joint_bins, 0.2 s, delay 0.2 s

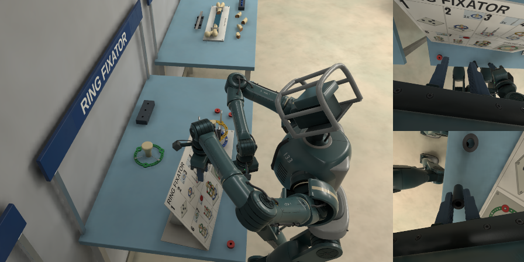R joints 106 16 -105 128 -84 73 -7, 274 -19 59, 1 0 -100, 90 43 1, 19. L joints 138 36 -111 97 -52 96 46, 411 160 302, 0 0 -100, -16 -99 -1, 36. Torso joints 351. Base. Camera 270 914 1245, 15 -71 -69, -98 -18 -3

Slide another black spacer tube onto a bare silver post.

136 152 136 122 143 143 99 0 128 128 128 128 128 128 128 83 128 128 128 128
